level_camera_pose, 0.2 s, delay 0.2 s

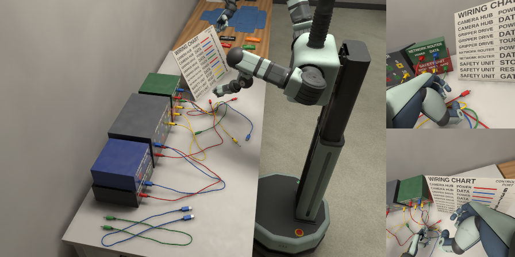R 139 712 1617, -8 53 -85, -56 68 48, 15, tips 14 20 91, 14 59 91, 5 36 62, -8 34 56. L 137 974 1432, -4 82 57, 100 0 8, 15, tips 14 -20 91, 14 -59 92, 6 -36 63, -8 -34 55. Base. Camera 1867, -1 65 76, 100 1 0
R535678654492553415444568548015t500500500i500500500m500500500r500500500 L534743608496582557600500508015t500500500i500500500m500500500r500500500 B500500500

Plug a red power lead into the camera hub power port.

Rt500500499 Lt500500499r500500499 B513472500
